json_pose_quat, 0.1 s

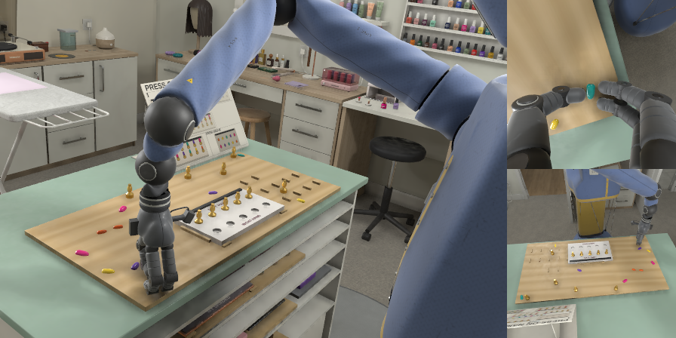R 636 157 815, 0 0 -100, -82 57 0, 18, tips 0 -21 158, 15 19 160, -15 20 160. Base. Camera 88 861 1443, 41 -83 -37, -88 -47 9
{"arm": {"position": [0.636, 0.157, 0.815], "rotation": [0.001, -0.465, 0.885, 0.001], "gripper": 0.018, "thumb": [0.000, -0.021, 0.158], "index": [0.015, 0.019, 0.160], "middle": [-0.015, 0.020, 0.160]}, "base": [0.000, 0.000, 0.000]}

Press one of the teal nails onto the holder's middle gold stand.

{"arm": {"position": [0.637, 0.157, 0.814], "rotation": [0.002, -0.465, 0.885, 0.001], "gripper": 0.015, "thumb": [0.000, -0.020, 0.158], "index": [0.015, 0.018, 0.160], "middle": [-0.015, 0.019, 0.160]}}
